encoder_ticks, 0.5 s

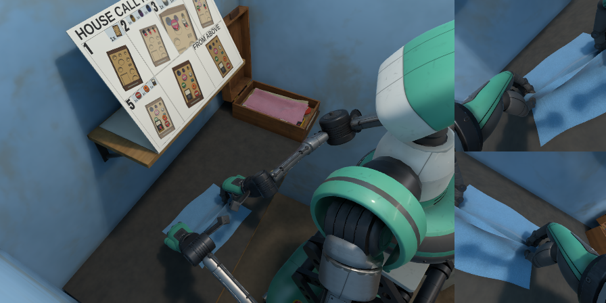R joints 59 -5 -87 86 12 -88 90, 415 192 21, 4 8 -100, 100 0 4, 0, tips 16 40 122, 23 55 124, 6 56 123, -10 40 63, -21 40 56. L joints -19 35 22 119 45 -60 0, 412 385 20, 5 -7 -100, -100 1 -5, 0, tips 16 -42 121, 23 -57 124, 6 -57 123, -10 -40 63, -21 -39 57. Torso joints 236. Base. Camera 28 568 912, 47 -45 -76, -72 -70 -3
2718,1990,1054,3022,2184,1050,3078,0,16,40,122,23,55,124,6,56,123,-10,40,63,-21,40,56,1837,2450,2302,3402,2560,1368,2054,0,16,-42,121,23,-57,124,6,-57,123,-10,-40,63,-21,-39,57,236,0,0,2048

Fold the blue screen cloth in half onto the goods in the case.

2720,1989,1057,3013,2185,1057,3073,3,16,38,123,23,54,124,6,56,125,-10,41,59,-20,40,55,1837,2450,2302,3402,2560,1368,2053,0,16,-41,122,23,-55,124,6,-55,123,-10,-41,58,-21,-40,53,236,0,0,2048
